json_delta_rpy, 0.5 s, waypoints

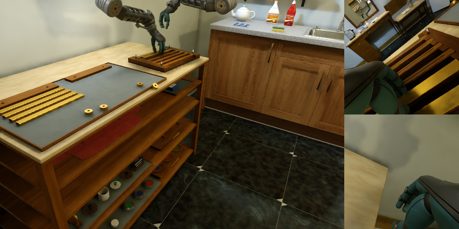R 364 -292 974, 0 0 -100, 100 0 0, 26, tips 15 27 124, 24 67 125, 6 67 125, -10 40 66. L 193 -91 861, 1 -1 -100, 98 22 0, 17, tips 14 -31 124, 24 -63 125, 6 -63 125, -10 -43 56. Base. Camera -983 887 1295, 62 -60 -50, -67 -74 5

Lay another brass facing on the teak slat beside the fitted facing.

{"right": {"position": {"x": -0.4, "y": 0.7, "z": 0.0}, "rotation": {"roll": -0.1, "pitch": 0.1, "yaw": 0.0}, "index": {"index_x": 0.1, "index_y": 1.0, "index_z": 0.0}, "middle": {"middle_x": 0.0, "middle_y": 0.0, "middle_z": 0.5}, "ring": {"ring_x": 0.0, "ring_y": 0.0, "ring_z": 0.3}}, "left": {"position": {"x": 0.0, "y": 0.0, "z": -2.0}, "rotation": {"roll": -0.1, "pitch": 0.0, "yaw": 0.0}, "grip": 0.03, "thumb": {"thumb_x": 0.4, "thumb_y": -1.2, "thumb_z": -0.1}, "index": {"index_x": 0.0, "index_y": 0.6, "index_z": -0.1}, "middle": {"middle_x": 0.0, "middle_y": 0.6, "middle_z": -0.1}, "ring": {"ring_x": 0.0, "ring_y": 0.0, "ring_z": -0.1}}, "base": {"forward": 0.1, "left": -0.1, "turn_left": 0.0}}
